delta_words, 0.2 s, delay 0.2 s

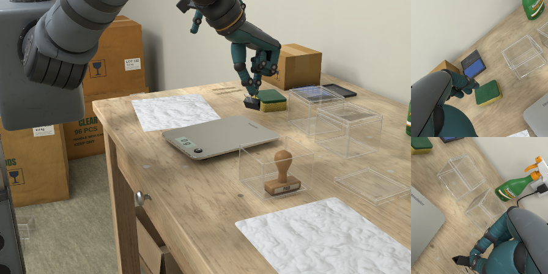R 89 278 914, 7 99 -11, 84 0 55, 0, tips 14 40 123, 17 48 124, 6 45 64, -10 43 56, -22 42 51. L 25 196 1136, 0 100 0, -92 0 -39, 96, tips 15 12 123, 21 -106 124, 4 -106 125, -13 -107 122, -28 -104 102. Camera 1311, -1 38 92, 100 2 0

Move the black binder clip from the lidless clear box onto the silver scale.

R left 20 down 8 away 66 tipaway 7 ccw 15 tipright 3t501509497i501492497m500500499r500500500l500500500 L tipaway 0
